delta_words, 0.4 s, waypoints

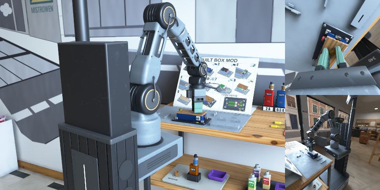R 241 371 1342, 0 100 0, 8 0 -100, 21. Base. Camera 1281, -1 21 98, 100 3 0

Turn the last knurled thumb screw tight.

R right 1 near 1 ccw 14 close 13 B500500500
